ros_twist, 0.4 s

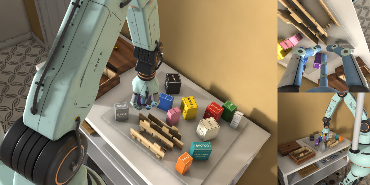R 408 135 108, 2 1 -100, -37 93 0, 19, tips 0 -17 146, 15 8 147, -16 9 146. Base. Camera -77 -302 824, 51 49 -71, 73 -68 5

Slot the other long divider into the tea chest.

twist: {linear: {x: 0.030, y: -0.211, z: -0.010}, angular: {x: 0.00, y: 0.02, z: 0.42}}
gripper: {position: 0.019}
thumb: {thumb_x: 0.000, thumb_y: 0.000, thumb_z: 0.000}
index: {index_x: 0.000, index_y: 0.000, index_z: 0.000}
middle: {middle_x: 0.000, middle_y: 0.000, middle_z: 0.000}
cmd_vel: {linear: {x: 0.000, y: 0.000}, angular: {z: 0.000}}
